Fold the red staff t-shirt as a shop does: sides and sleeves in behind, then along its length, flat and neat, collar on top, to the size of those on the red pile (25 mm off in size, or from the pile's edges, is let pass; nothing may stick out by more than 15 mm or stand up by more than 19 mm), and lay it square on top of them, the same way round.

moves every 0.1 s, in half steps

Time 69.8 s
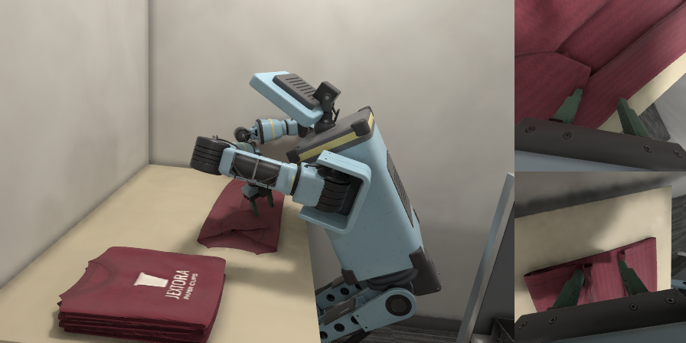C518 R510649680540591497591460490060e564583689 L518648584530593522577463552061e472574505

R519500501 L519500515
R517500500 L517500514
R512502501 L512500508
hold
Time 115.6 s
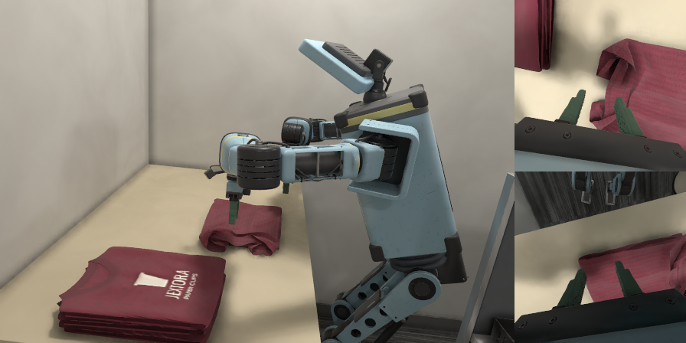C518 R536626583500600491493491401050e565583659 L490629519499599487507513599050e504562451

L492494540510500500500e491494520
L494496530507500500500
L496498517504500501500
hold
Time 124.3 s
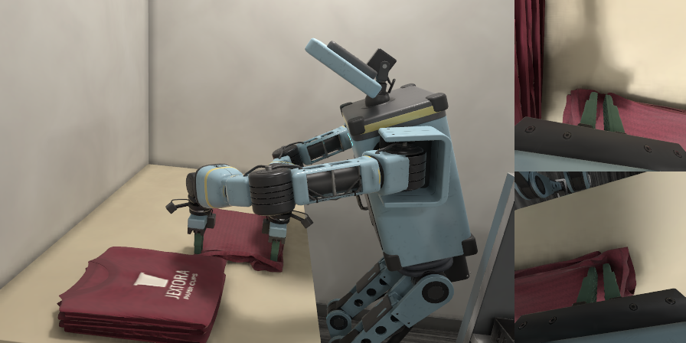C518 R524652504499600500493500400012e534595580 L467651506500600500507500600012e512575448

hold
hold
hold
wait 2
R501494503498500499523 L502494504500500500523
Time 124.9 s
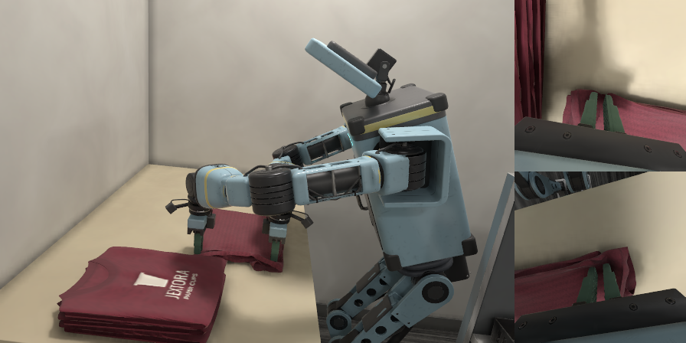C518 R524652503499600500493500400012e534595580 L467651506500600500507500600012e512575448

R500486507 L503486507
R499478512498500499500 L504478512497500501500
R500474514494500501500 L507474515494500501500
R500470517490500500500 L509470516490500500500
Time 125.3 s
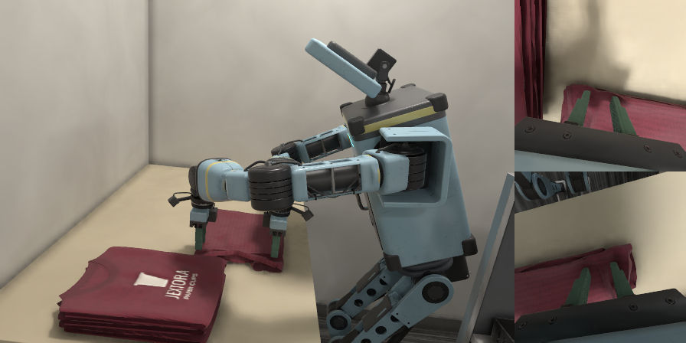C518 R524647506500600497493497400035e533594584 L468647509500600497507503600035e512573449

R500466517487500501500 L509466516486500500500
R500466517484500501500 L512468518484500501500
R501470516484500501500 L513470516484500501500
R501474516486500500500 L514472515486500500500
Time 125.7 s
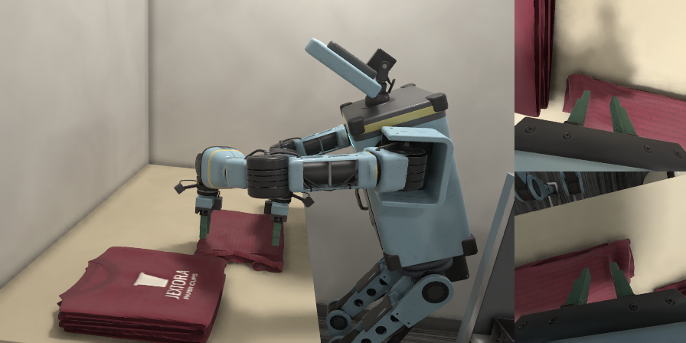C518 R525640510499599486493486401035e531593593 L470640512499599486507514599035e510568455

R500476514487500501500 L511476512487500501500
R500482510490500500500 L510484510490500500500
R500488507 L507488507493500500500
R501494503497500501500
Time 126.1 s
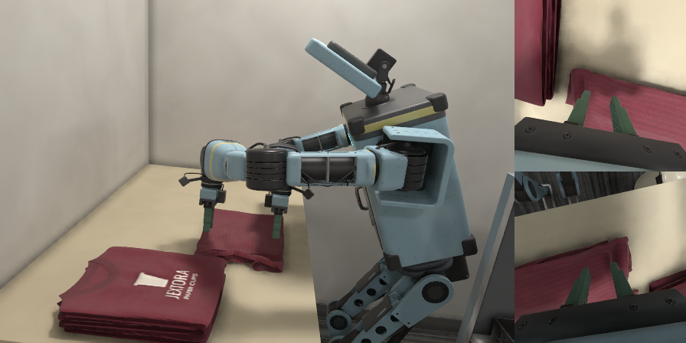C518 R525636512498598480493480402035e531594599 L472636514499598480507520598035e509566459

hold
R500500500 L501500498
hold
R501500503501500498510 L501500503500500500510
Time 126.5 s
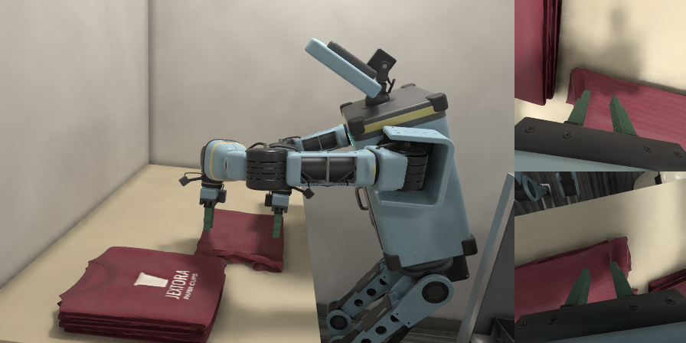C518 R525636512498598479493479402035e532594599 L472636514499598479507521598035e509566459

R501500513 L501500513
R501498527503500499500 L504498527503500499500
R501498544504500501500 L506496545504500501500
R503496556506500499500 L508496559507500500500
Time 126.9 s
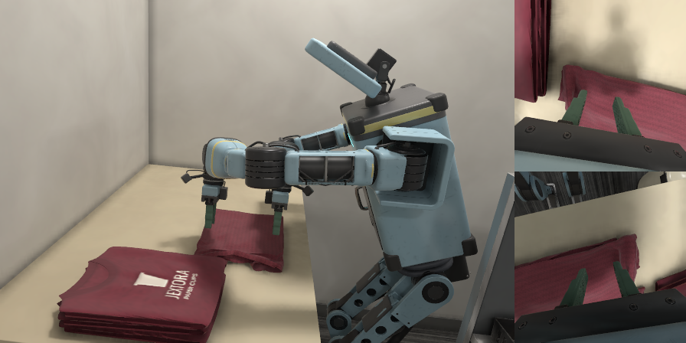C518 R525636517498598481493481402045e532593604 L473636520499598481507519598045e509566463

R502496567507500500500 L510498567507500500500
R503498573508500498500 L511498573507500500500
R504498575508500498500 L510498577508500498500
R505498574508500498500 L508498576508500498500
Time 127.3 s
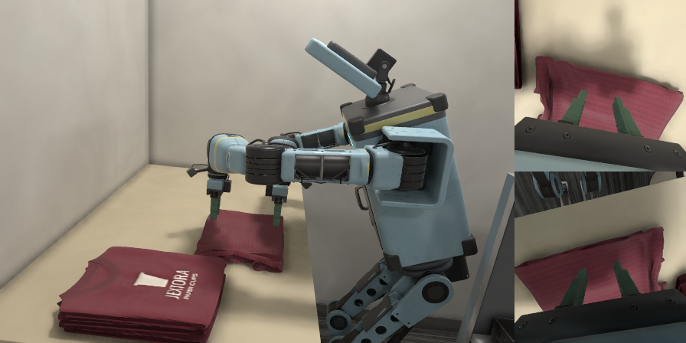C518 R526635534499599487493487401045e533592616 L475635537500599487507513599045e508567474

R505500574510500500500 L510500574507500500500
R505500574510500500500e514484558 L508500576509500501500
R506502572508500498500 L508502573509500501500
R505506571507500500500 L508504573508500498500
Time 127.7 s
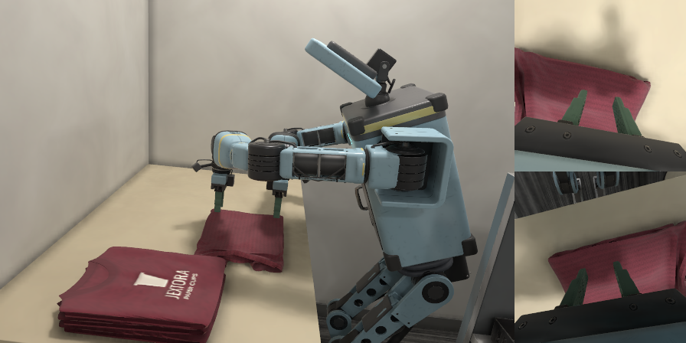C518 R527635550499600493493493400045e537589628 L477635553500600493507507600045e510569486

R506514572507500500500 L508512573508500498500
R506518572508500498500 L508518573507500500500
R506522565 L505522567506500502500
R505522557506500499500 L504522558504500501500
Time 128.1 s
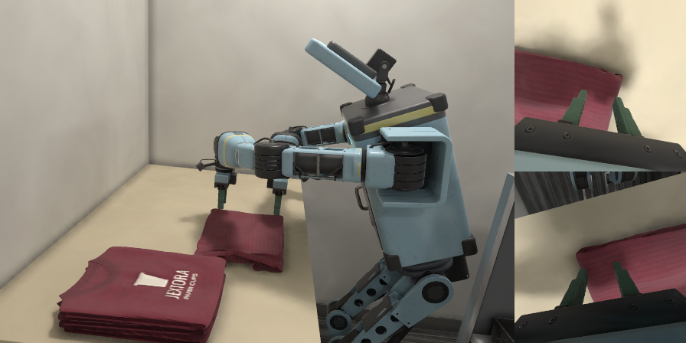C518 R528639564500600498493498400045e543589640 L478639568500600498507502600045e514572500

R504520544 L504520544504500501500
R503514531504500501500 L505514532
R501508516 L501508516
L501504506
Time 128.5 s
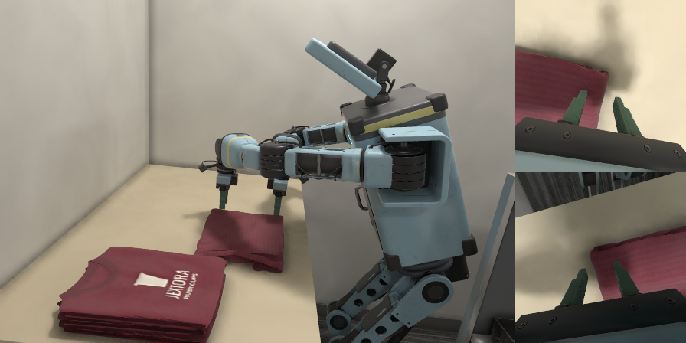C518 R529642570500600500493500400045e547590645 L479642574500600500507500600045e518574509

R500500500
hold
R500500500500500500496 L500500500501500498496
R498504499 L499502497
R499508497 L499506494500500500500
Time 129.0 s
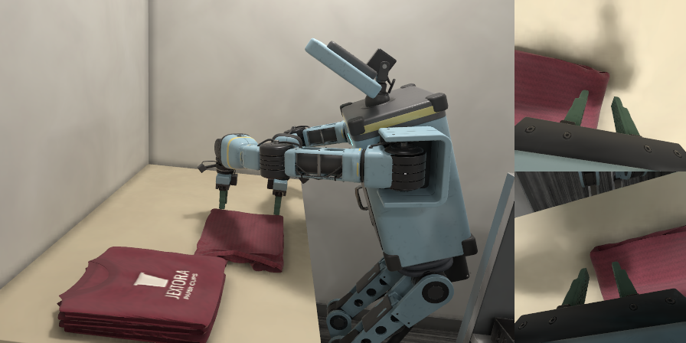C518 R529642570500600500493500400041e547590645 L479642574501600500507500600041e518575508

R498512496 L500512493
R498516496 L501516491
R498518496 L500518493
R498520499 L499520497
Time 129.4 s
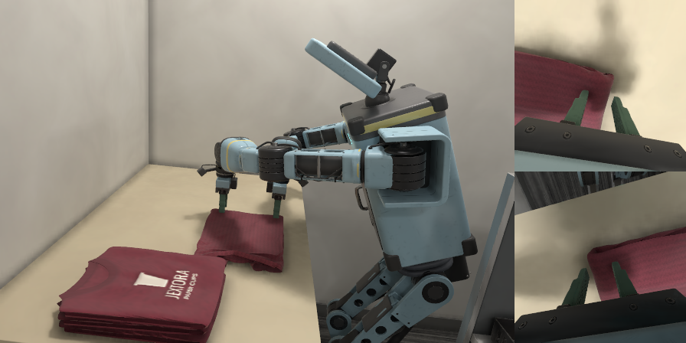C518 R528645569500600500493500400041e547591644 L479645572500600500507500600041e517576507

R499522502 L500520500
R500522500 L500522500
R500520500 L500520500
R500518500 L500518500
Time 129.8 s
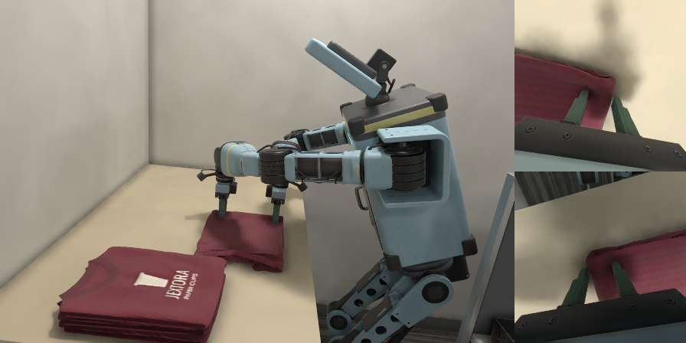C518 R528650569500600500493500400041e548594644 L479650572500600500507500600041e518579508

R500514500 L500514500
R500510500 L500512500
hold
hold
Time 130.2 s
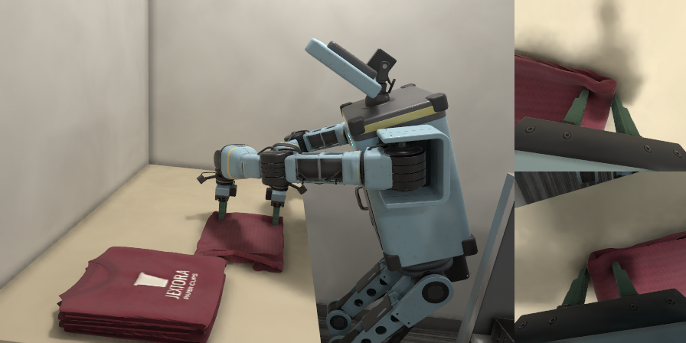C518 R528652569500600500493500400041e548595644 L479652572500600500507500600041e519580508

hold
R500502500500500500489 L500502500500500500490
hold
hold
L500504500500500500497
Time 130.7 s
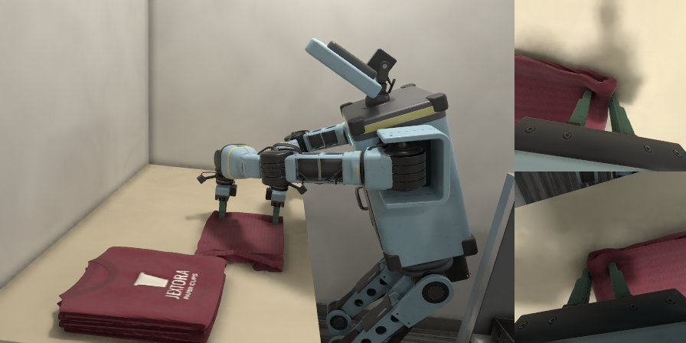C518 R528652569500600500493500400030e549595644 L479652572500600500507500600032e519580508

hold
hold
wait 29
R499500502500500500490 L500502500501500498490
L500500500
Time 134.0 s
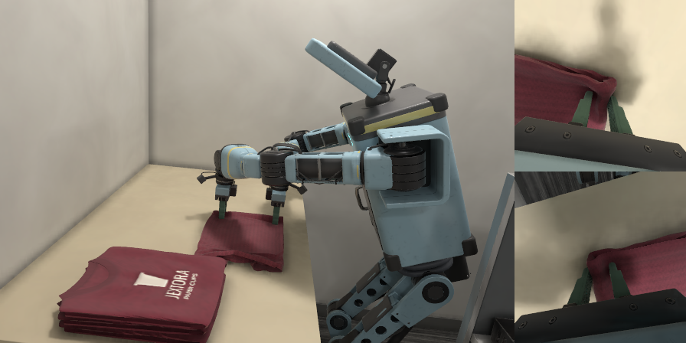C518 R528652569500600500493500400023e549595644 L479651572500600500507500600021e519580508

R500500500500500500494
R500500500
hold
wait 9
R500502500501500498491 L500502500500500500490
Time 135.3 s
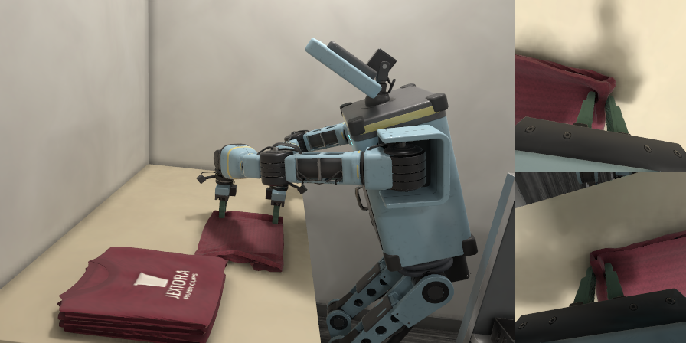C518 R528651569500600500493500400017e549594644 L479651572501600500507500600020e519580508

R500502500501500498491 L500502500500500500490
R500502500500500500493 L500502500500500500494
R500502500500500500495 L500504500500500500495
R500502500500500500495
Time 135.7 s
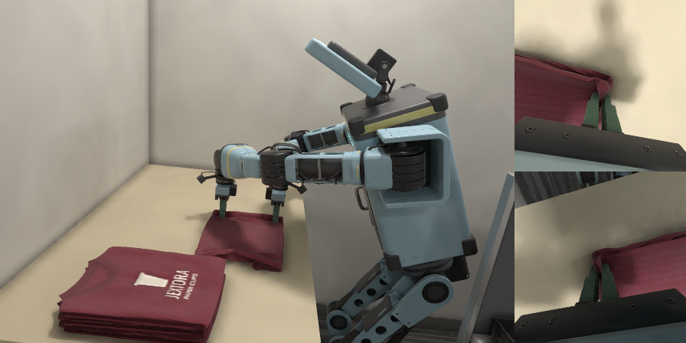C518 R528651569500600500493500400007e548594644 L479651572500600500507500600007e519580508

hold
hold
hold
R500492500500498500500e493490500 L499494497502498501500
R499482497503496499500e488484497 L498482496
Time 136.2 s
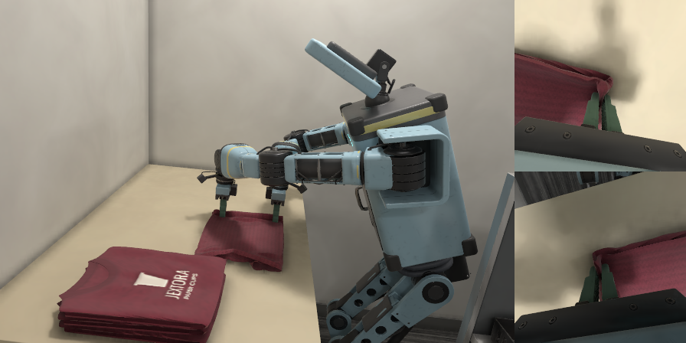C518 R528651569500600500493500400007e548594644 L479651572500600501506499600007e518579507

R499470494506496499500 L497470493504498501500
R498458492506498499500 L497458493506500499500
R499448487507500500500 L496450488508500498500
R496440485510500500500 L496440488510500500500
